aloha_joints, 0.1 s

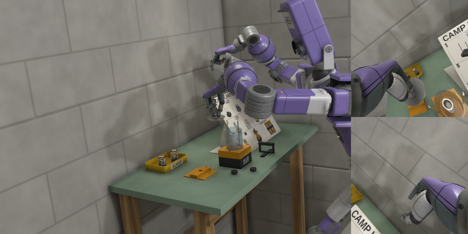R joints 115 79 -37 119 -114 98 -136, 465 -394 381, 32 -11 -94, 89 -30 34, 28, tips 16 17 124, 15 77 126, 6 44 74, -10 40 66. L joints 125 16 -73 100 67 -86 55, 513 -84 241, 1 0 -100, -89 46 -1, 2, tips 15 -34 124, 16 -57 125, 7 -45 63, -10 -43 56. Torso joints 388. Base. Camera 588 1597 643, 5 -97 -23, -99 -3 -11
[2.182, 0.274, -1.279, 1.747, 1.172, -1.503, 0.968, 0.02, 0.015, -0.034, 0.124, 0.016, -0.057, 0.125, 0.007, -0.045, 0.063, -0.010, -0.043, 0.056, 2.001, 1.379, -0.639, 2.069, -1.997, 1.707, -2.368, 0.29, 0.016, 0.017, 0.124, 0.015, 0.077, 0.126, 0.006, 0.044, 0.074, -0.010, 0.040, 0.066, 0.388, 0.000, 0.000, 0.000]

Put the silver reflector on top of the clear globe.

[2.221, 0.231, -1.240, 1.807, 1.222, -1.561, 1.003, 0.00, 0.017, -0.052, 0.118, 0.019, -0.040, 0.118, 0.007, -0.045, 0.063, -0.010, -0.042, 0.056, 2.002, 1.379, -0.638, 2.069, -1.998, 1.707, -2.367, 0.29, 0.016, 0.017, 0.124, 0.015, 0.077, 0.126, 0.006, 0.044, 0.074, -0.010, 0.040, 0.066, 0.388, 0.000, 0.000, 0.000]
